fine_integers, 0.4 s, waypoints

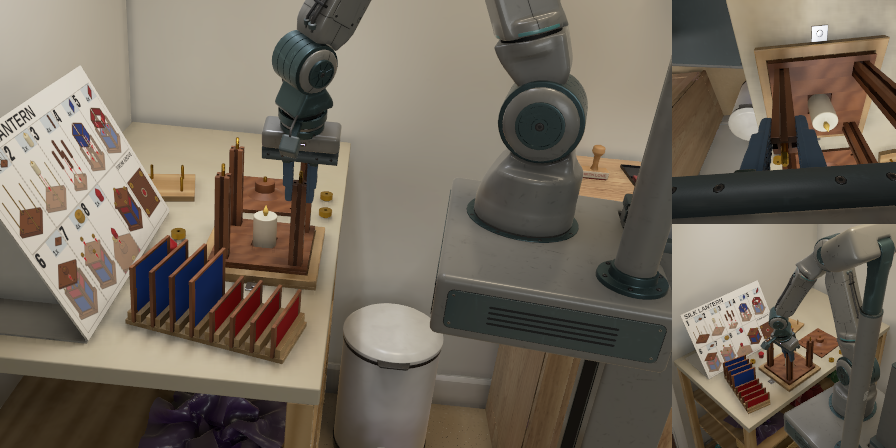R 398 23 152, 4 -24 -97, 99 14 0, 21. Base. Camera 171 1045 619, 14 -89 -44, -98 -20 8
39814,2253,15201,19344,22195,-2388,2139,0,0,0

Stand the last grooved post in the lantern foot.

39822,2255,15193,19355,22204,-2373,3639,6,0,-2
